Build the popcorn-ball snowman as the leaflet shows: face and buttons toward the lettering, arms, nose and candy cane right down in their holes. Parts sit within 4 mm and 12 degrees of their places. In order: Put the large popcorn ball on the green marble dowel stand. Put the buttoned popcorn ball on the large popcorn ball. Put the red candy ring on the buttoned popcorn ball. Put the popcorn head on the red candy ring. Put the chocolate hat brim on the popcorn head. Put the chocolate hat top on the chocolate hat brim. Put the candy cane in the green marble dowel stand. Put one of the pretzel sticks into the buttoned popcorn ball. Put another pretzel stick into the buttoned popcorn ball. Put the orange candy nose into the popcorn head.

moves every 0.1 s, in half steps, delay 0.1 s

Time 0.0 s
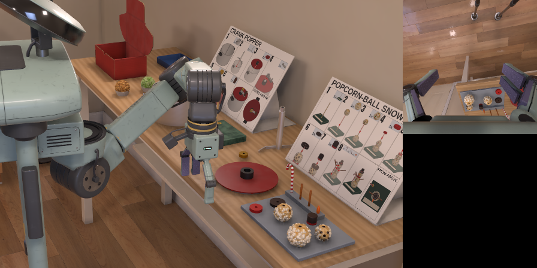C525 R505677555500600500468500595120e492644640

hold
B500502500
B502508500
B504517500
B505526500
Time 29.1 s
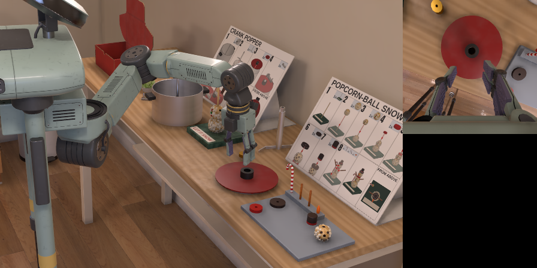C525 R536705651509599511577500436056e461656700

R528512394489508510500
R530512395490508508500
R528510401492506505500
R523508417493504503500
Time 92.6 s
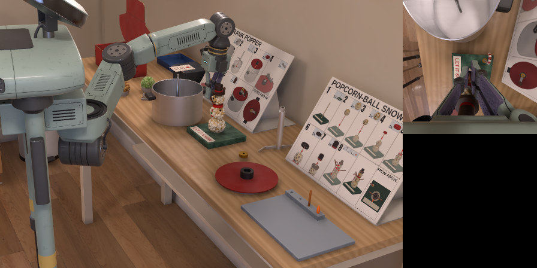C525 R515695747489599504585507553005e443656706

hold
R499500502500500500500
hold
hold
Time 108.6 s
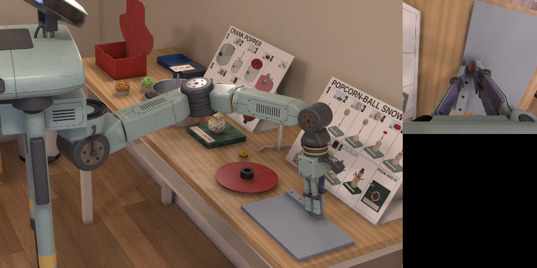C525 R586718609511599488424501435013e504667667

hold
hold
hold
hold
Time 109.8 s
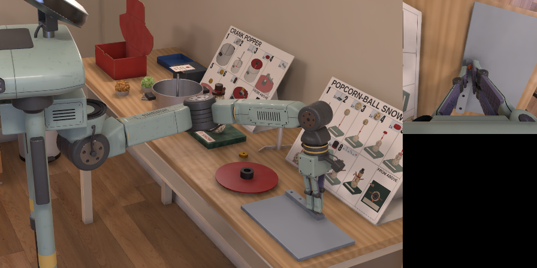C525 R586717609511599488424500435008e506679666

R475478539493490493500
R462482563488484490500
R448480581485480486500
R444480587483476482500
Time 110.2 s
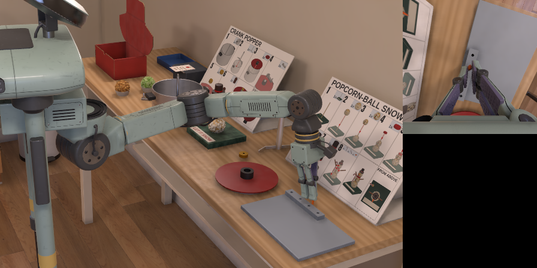C525 R581711617517597485429501429008e500679676

R440482592483474479500e395542599
R441484595481470478500
R441482595480468475500
R443482592484468473500
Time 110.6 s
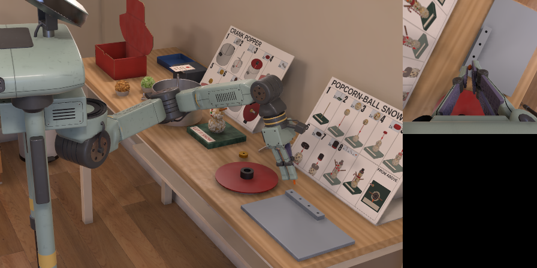C525 R569707636536591478444502417008e478686697

R443484592485468471500
R442484593487466468500
R441484595488464466500e369574522
R441484595491464466500e374578507
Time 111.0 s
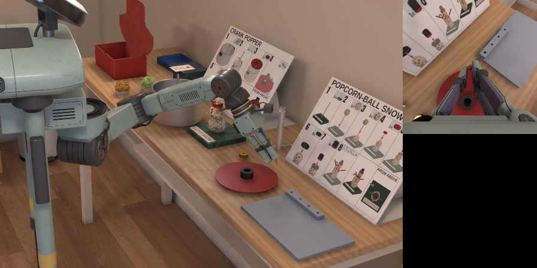C525 R556704656560578480466502406008e451698708

R441484598494464465500e378582493
R444484595497464465500
R444486595498464463500
R442488598501462462500
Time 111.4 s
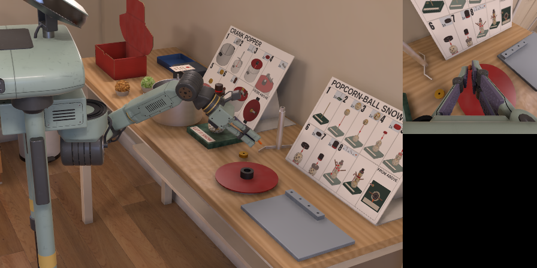C525 R544700676581559495492502400008e425715707

R441488595502462463500
R438490596507462464500
R434492595509462463500e452614405
R430492593510464466500
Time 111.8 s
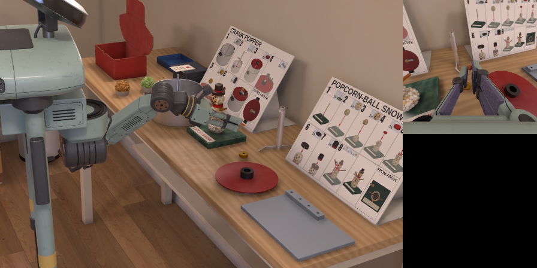C525 R531698696592535519520502402008e407735695

R431492589511468469500
R429492588512470474500
R431494581511474479500e482550424
R440496571509480482500e484534440
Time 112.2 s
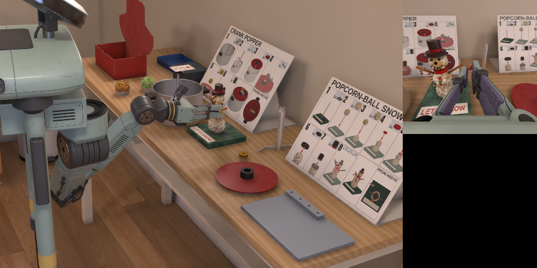C525 R517696715590511543543502410008e401754674

R455498554506486487500
R476498530503492495500
R491498511
hold
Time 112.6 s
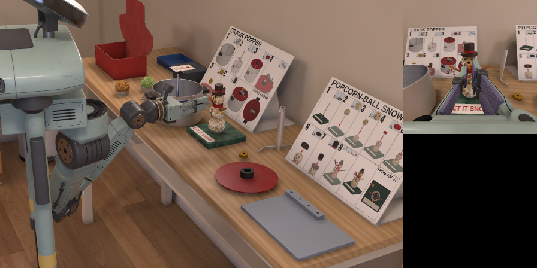C525 R507695726585501552552502415008e398759665

hold
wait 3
R508500505
R515498510498498499500
R520498510
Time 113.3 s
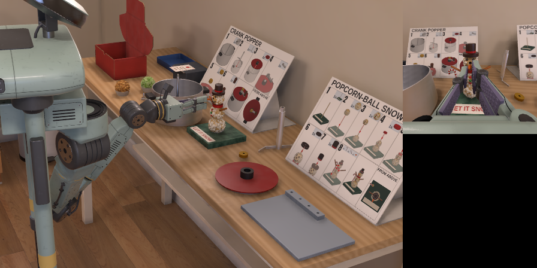C525 R507695727585501553553502415008e398759666

R520502510
R518504509
R516504508
R511502505
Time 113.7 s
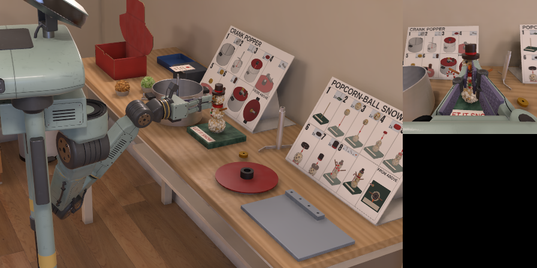C525 R511695729584501553553501416008e401758669

hold
R500500500
hold
R500500500500500500513
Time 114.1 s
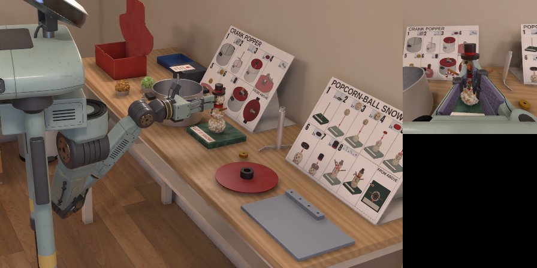C525 R513695730584501554554501416008e402758669

hold
hold
hold
R497500498
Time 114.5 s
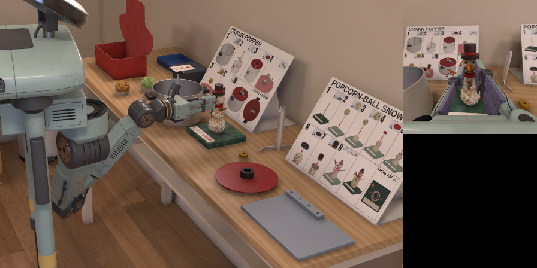C525 R513695730584501554554501416021e402758669

R479494489
R458486477500500500540e471500482
R446474470500500500540
R444462469500500500540
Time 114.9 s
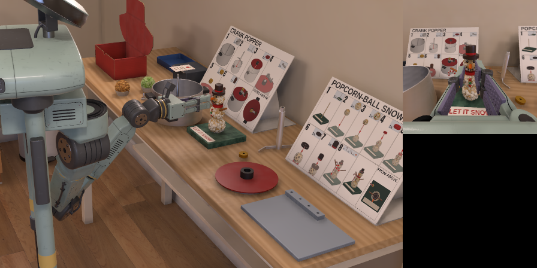C525 R507693727584500554554501416023e400759667

R449458472500500500540
R459460476500500500537
R475474486
R489488495
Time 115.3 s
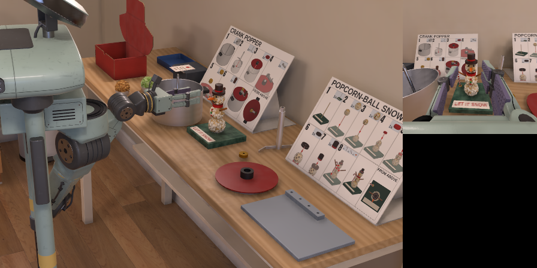C525 R497685721584500554554501416055e394756667

hold
hold
hold
hold
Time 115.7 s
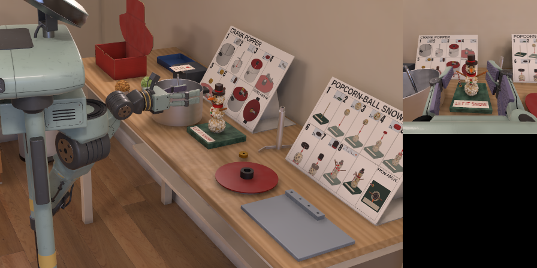C525 R496685721584500554554501416070e392755667

hold
hold
hold
hold
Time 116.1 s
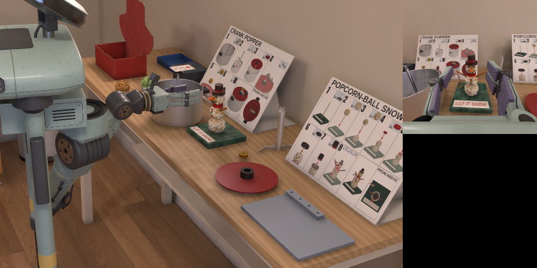C525 R496685721584500554554501416070e392755667

hold
hold
hold
hold
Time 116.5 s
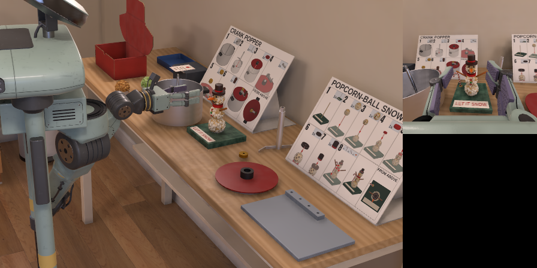C525 R496685721584500554554501416070e392755667

done
